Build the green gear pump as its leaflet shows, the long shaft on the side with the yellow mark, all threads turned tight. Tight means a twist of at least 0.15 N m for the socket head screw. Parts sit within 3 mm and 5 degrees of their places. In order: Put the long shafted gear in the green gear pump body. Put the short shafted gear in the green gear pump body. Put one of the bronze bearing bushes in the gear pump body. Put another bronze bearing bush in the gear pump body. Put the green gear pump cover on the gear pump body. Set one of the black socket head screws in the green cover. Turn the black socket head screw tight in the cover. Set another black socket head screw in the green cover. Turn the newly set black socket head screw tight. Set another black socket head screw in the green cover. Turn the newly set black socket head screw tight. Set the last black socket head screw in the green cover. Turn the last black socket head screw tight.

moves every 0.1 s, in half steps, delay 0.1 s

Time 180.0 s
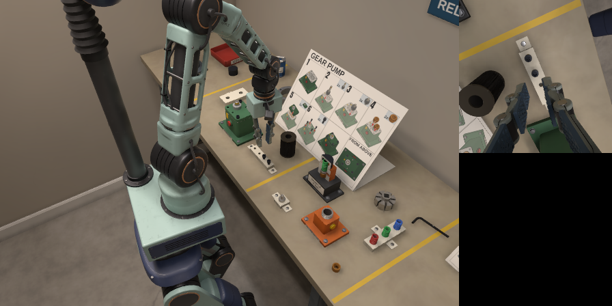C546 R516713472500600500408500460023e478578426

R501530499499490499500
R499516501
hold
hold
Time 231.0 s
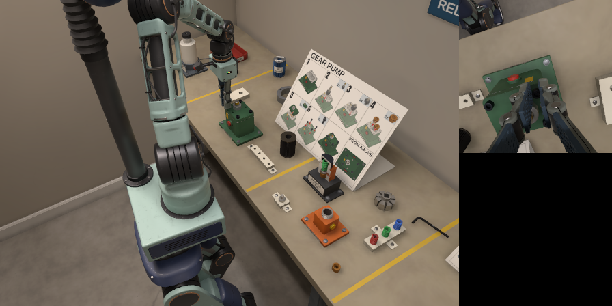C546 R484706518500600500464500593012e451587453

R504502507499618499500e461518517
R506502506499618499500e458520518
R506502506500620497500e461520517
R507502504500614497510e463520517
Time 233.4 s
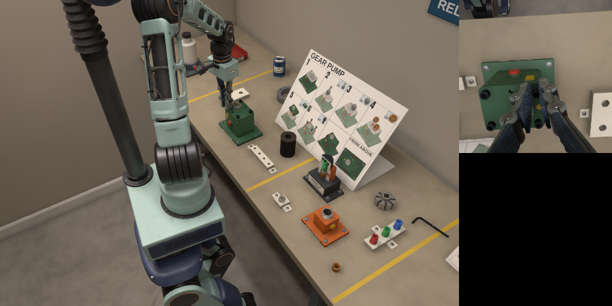C546 R484707518500600500440500580011e453587453

R499498504500614500500e465512513
R500498506500620500500
R502498507500616500500
R503498506500616500500
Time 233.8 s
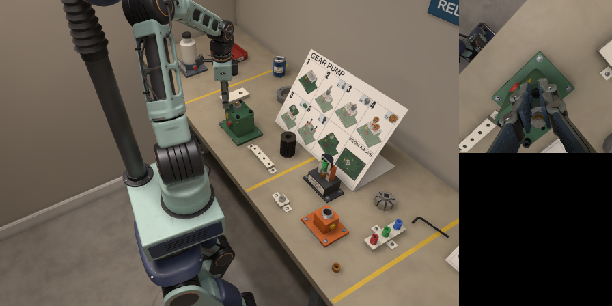C546 R484707519500600500510500600011e447589455

R504498507499616499500e461520517
R506498506499610499510e461522517
R504498504501566499507e476514510
R501500501501524499500
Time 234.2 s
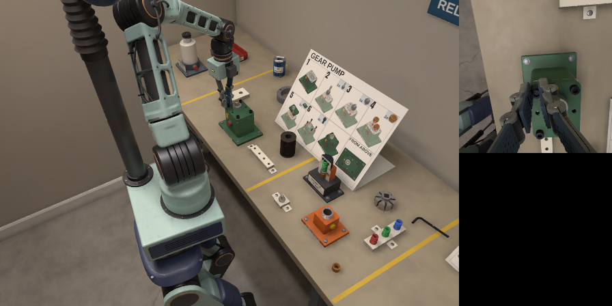C546 R485706520500600500585500552017e439593459

hold
R499502499500492500500
R497500497500450500500
R496500496500404500500
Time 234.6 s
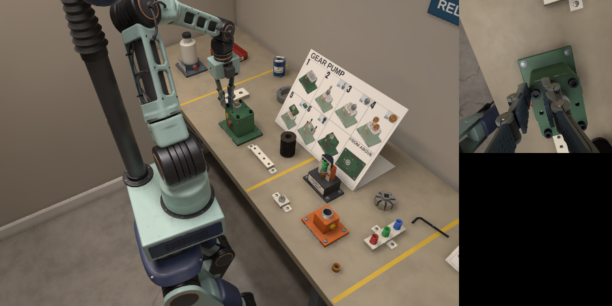C546 R485707520500600500584500554018e440592458

R497500494500384500500
R497500494500382500500
R498500493500384500500
R500500492500384500500e528488486
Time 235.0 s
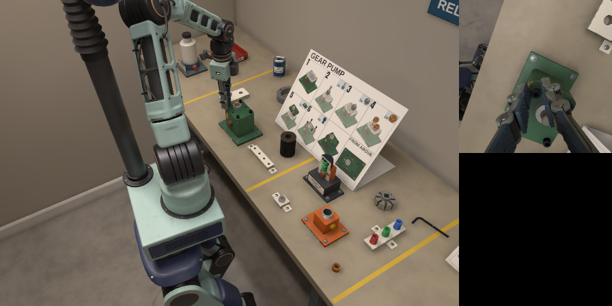C546 R484707519500600500524500597018e447589455

R501498493500382500500
R501498496500390500481
R503500497500430500500
hold
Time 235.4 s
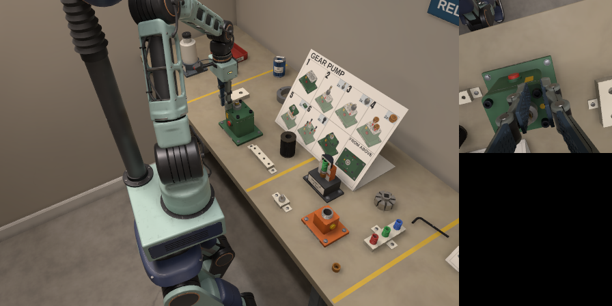C546 R484706518500600500437500577015e454586452

R501500499500498500500
hold
hold
R500500500500508500500
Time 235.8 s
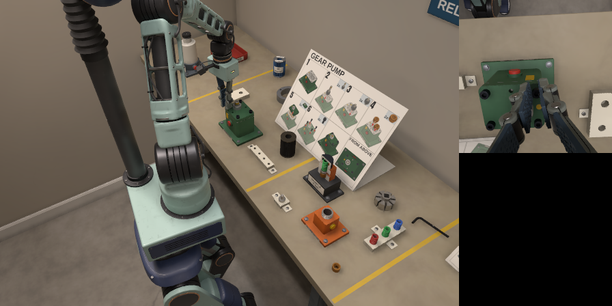C546 R484707518500600500433500575012e454586452

R499500501500550500500
R499500504500596500500
R499500504500614500500e465512516
R500500506500618500500
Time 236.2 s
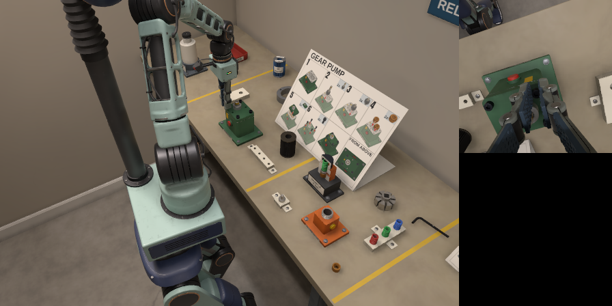C546 R484707519500600500476500597011e449588454

R502500507500618500500
R503500506500618500500
R504500507500618500500e462522519
R506500506499610499500
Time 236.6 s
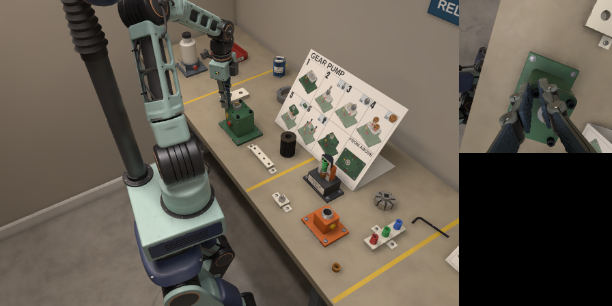C546 R484707520500600500560500580011e442591457

R504500504499568499500
R503500503500524500500
hold
hold
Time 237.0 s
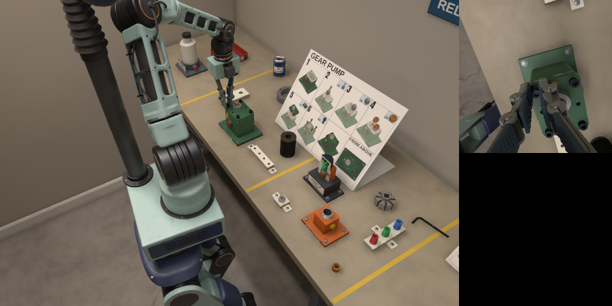C546 R485707520500600500588500548011e439593459

R501500501501498499510
R501500501501498499507
hold
hold
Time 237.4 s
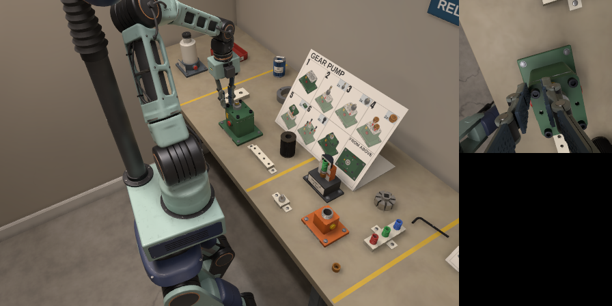C546 R485707520500600500588500548019e439593459

R499500499500472500500
R496500496500426500500
R494500494500394500500
R494500494500382500500
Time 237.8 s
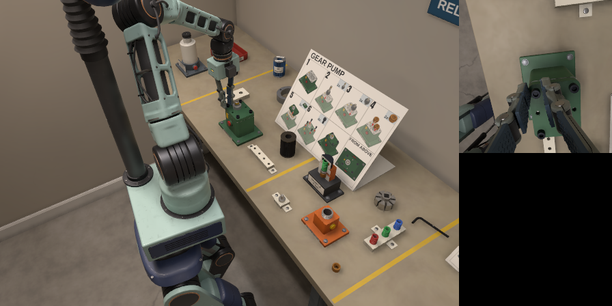C546 R484707520500600500573500569019e441592458

R497500494500382500500e532486487
R501500493500382500500
R501500493500382500500
R503498494500384500500
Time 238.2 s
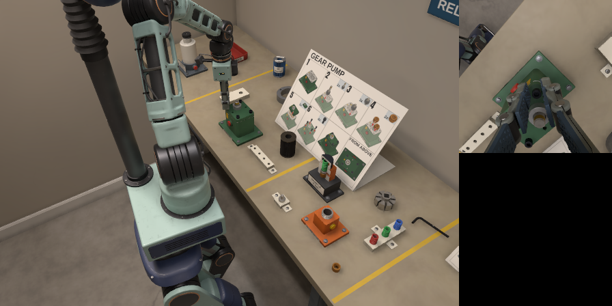C546 R484707519500600500491500600019e449588454

R503498494500408500481
R501500499499458501500
R500502500499490501500
hold
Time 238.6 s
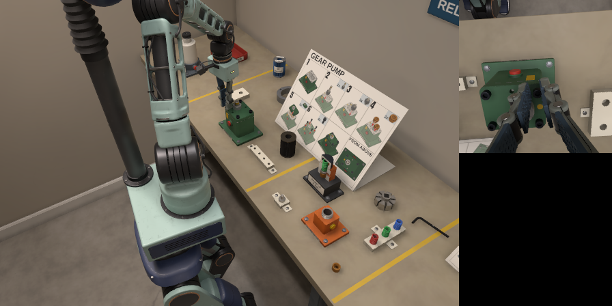C546 R484706518500600500434500575012e455586452

hold
hold
R500502500500528500500e484504504
R499502504500574500500
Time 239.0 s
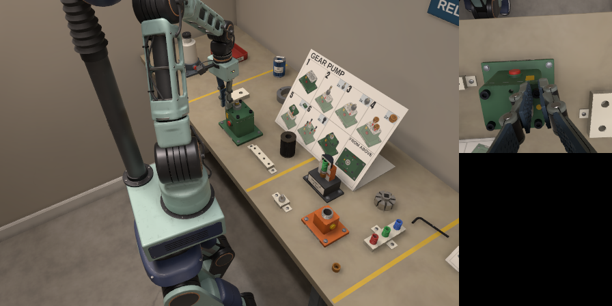C546 R484706518500600500435500576011e454587452

R499502504499608499500
R500502506499618499500
R500502506500618500500
R502502507500618500500e462516516
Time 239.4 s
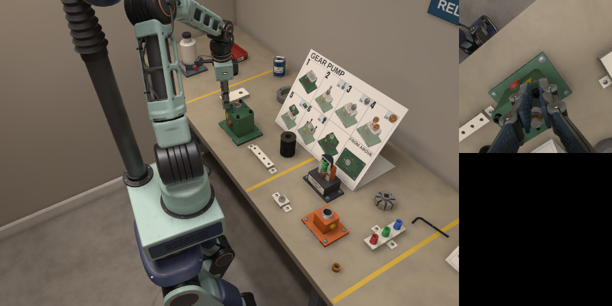C546 R484706519500600500498500600011e449588454

R503502506500620500500
R504502504499618499500
R504502504499590499510
R503500503500542497507
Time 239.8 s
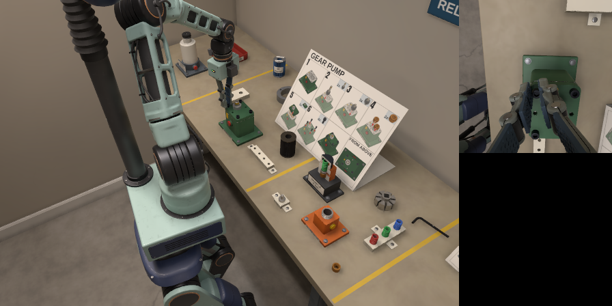C546 R484707520499600500577501564011e441592458

R499500501501512499500
R500500500
R500500500500472500500
R497500497500424500500e518490493
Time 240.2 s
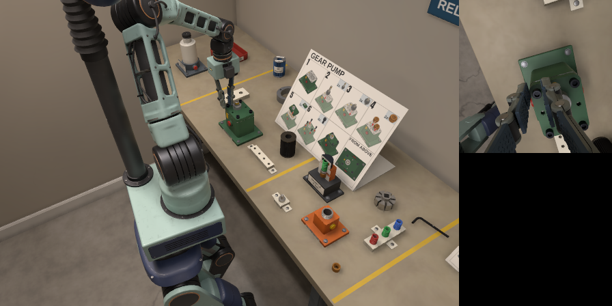C546 R484707520500600500588500548019e439593459

R497500494500392500500
R496500493500384500500
R498500493500382500500
R500500494500384500500
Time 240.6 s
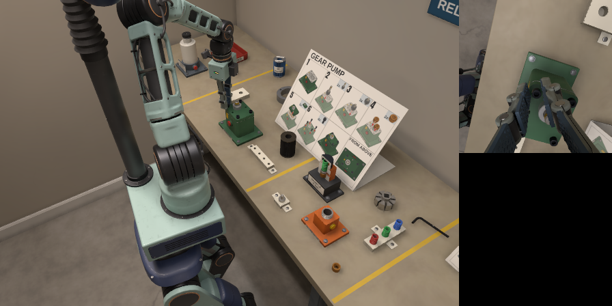C546 R484707519500600500525500597019e447589455

R501500493500382500500
R503500494500382500500e528490488
R501498496500408500481
R500498497500456500500
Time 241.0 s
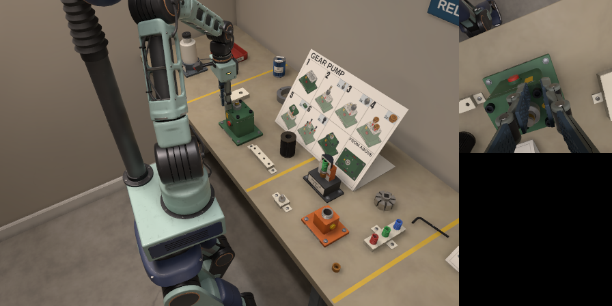C546 R484707518500600500442500581019e454586452

hold
R501500499
hold
hold
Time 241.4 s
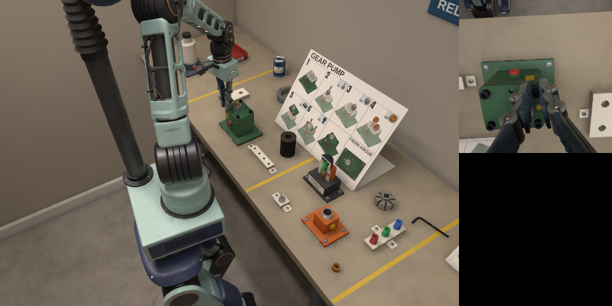C546 R484707518500600500434500575011e454586452

R500500500499526501500
R497500503499574501500
R499500504500608500500
R500500506500618500500e462514513
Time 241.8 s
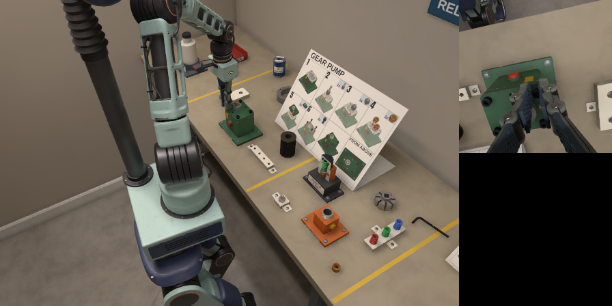C546 R484707518500600500455500589011e452587453

R500500506500618500500
R502500507499618499500
R503500506499618499500
R504500504499618499500
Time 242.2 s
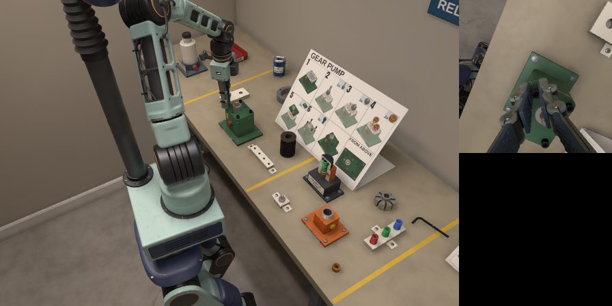C546 R484707520499600500552500586011e443591457

R504500504500590500510
R503500503501544499507
hold
hold
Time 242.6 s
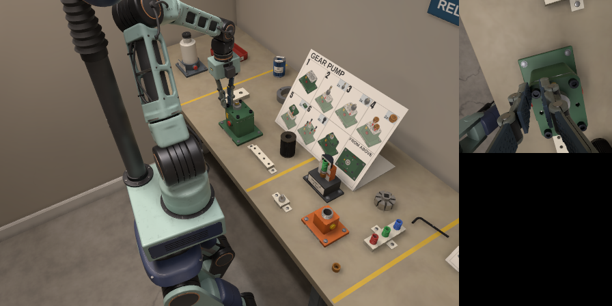C546 R485707520500600501588500548018e440593458

R499500499499472499500e501500501
R496500496500426500500
R496500496500392500500
R498500493500384500500
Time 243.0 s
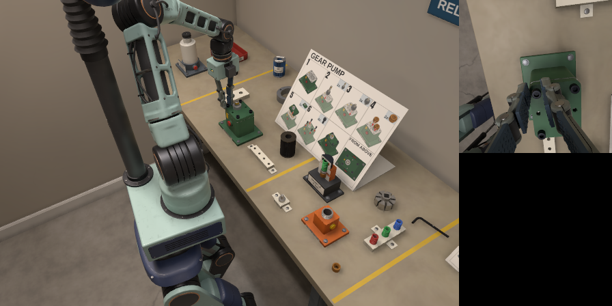C546 R484707520500600500564500577018e444591457

R498500493500384500500e532486487
R498500493500380500500
R500500494500382500500
R503500494500384500500
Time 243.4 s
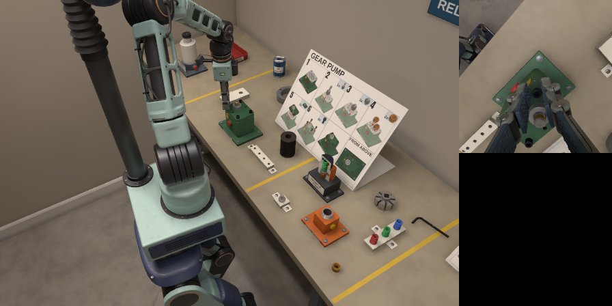C546 R484707519500600500480500598018e451587453

R503498494500412500481
R501498499500456500500
R500500500
hold
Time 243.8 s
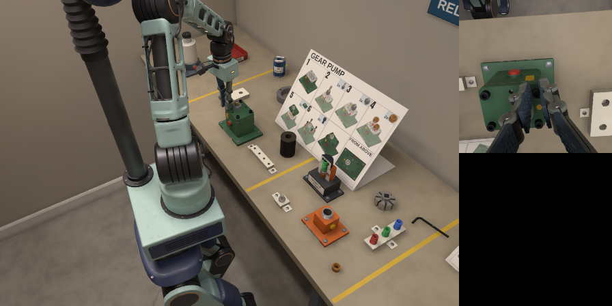C546 R484707518500600500433500574012e455586452

hold
hold
R500500500500528500500
R497500503499574501500e475508512
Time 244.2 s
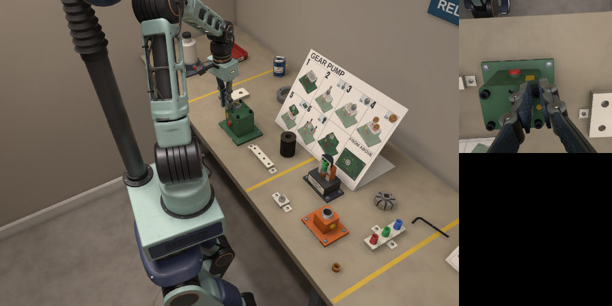C546 R484707518500600500436500577012e454586452

R499502504499606501500
R499502507500618500500
R500502506499620499500
R502502507499618499500
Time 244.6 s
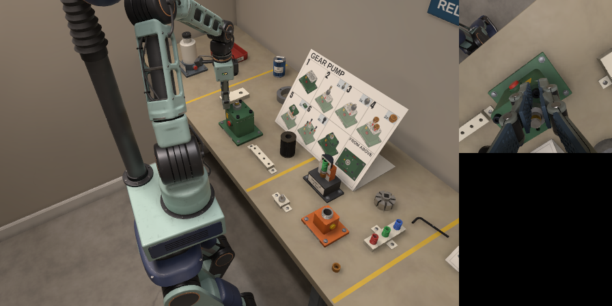C546 R484707519500600500509500600012e447589455

R503502506500618500500e459520516
R504502504500618500500
R504502504499592499500
R503500503499542499500
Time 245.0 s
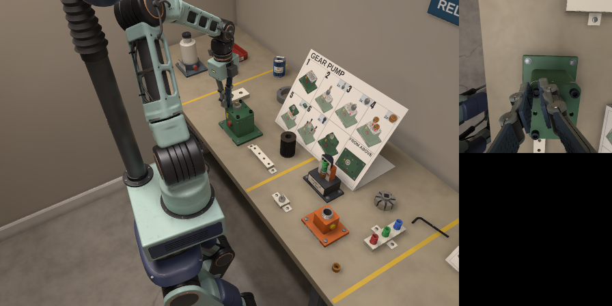C546 R484707520499600500582501557012e440593459

hold
R500500500501500499500
hold
hold
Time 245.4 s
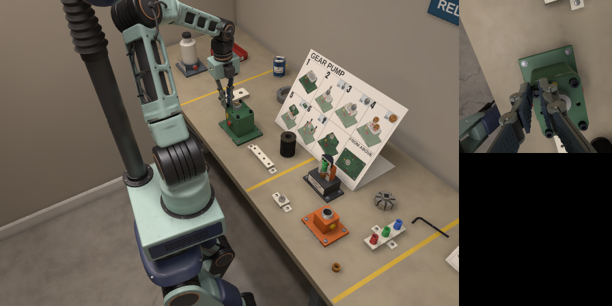C546 R485707520500600500588500548012e439593459

R501500501500500500510
R501500501500500500507
hold
hold
